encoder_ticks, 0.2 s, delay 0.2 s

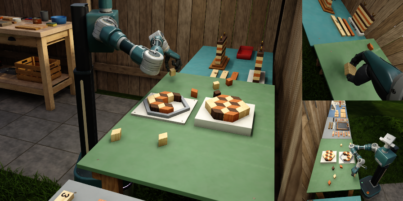R joints 67 41 -78 132 39 -87 72, 440 -18 75, 0 1 -100, 97 24 0, 30, tips 15 25 124, 23 70 125, 7 70 125, -10 40 61, -21 40 55. Torso joints 680. Base. Camera 297 -1747 650, 1 91 -41, 100 0 1
2807,2517,1158,3551,2491,1058,2868,30,15,25,124,23,70,125,7,70,125,-10,40,61,-21,40,55,680,0,0,2048

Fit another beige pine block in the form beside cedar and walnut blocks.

2829,2737,1209,3565,2603,1182,2740,15,16,35,122,23,63,124,6,65,124,-10,41,57,-21,40,53,681,0,0,2048
